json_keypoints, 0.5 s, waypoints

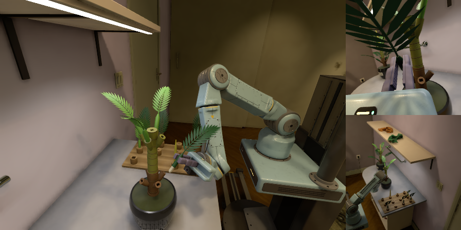R 502 369 1012, 67 55 50, 64 -77 -1, 11. Base. Camera 470 763 1313, 13 -91 -38, -99 -15 3
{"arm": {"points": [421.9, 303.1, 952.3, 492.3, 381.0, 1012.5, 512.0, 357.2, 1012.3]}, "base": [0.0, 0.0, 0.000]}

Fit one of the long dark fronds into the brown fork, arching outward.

{"arm": {"points": [428.4, 289.5, 945.5, 502.2, 363.3, 1005.6, 515.0, 347.9, 1005.5]}}
